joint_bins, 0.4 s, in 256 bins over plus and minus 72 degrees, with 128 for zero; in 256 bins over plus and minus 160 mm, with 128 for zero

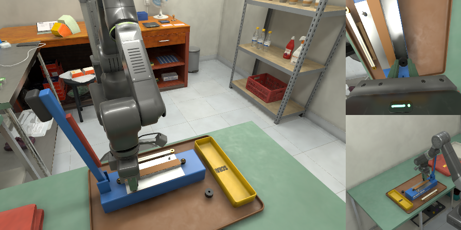R joints 3 47 84 0 48 99, 576 -90 95, 0 0 -100, 98 -20 0, 23. Torso joints 484. Base. Camera 928 -133 573, -73 35 -59, 44 90 -1

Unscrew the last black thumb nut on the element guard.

128 128 128 128 128 49 43 128 128 128 128
